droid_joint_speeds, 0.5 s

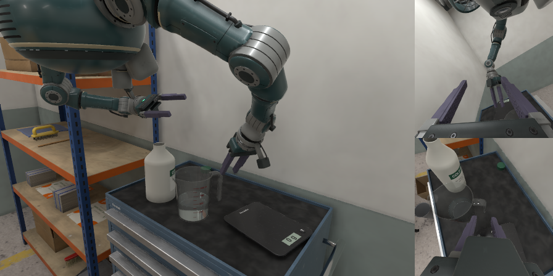R joints 34 62 -75 88 102 -31 -61, 317 -208 168, 24 52 -82, 89 -46 -4, 33. L joints 3 30 -37 96 133 -51 44, 255 -36 355, 9 -99 12, -87 -14 -47, 80. Torso joints 939. Camera -296 -614 482, 75 60 -28, 63 -77 2

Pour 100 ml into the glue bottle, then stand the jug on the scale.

[0.00, 0.00, 0.00, -0.01, 0.00, 0.00, -0.01, 0.58, -0.92, 0.00, 0.50, 0.11, 0.31, 0.37, -0.18, 0.00, 0.001]
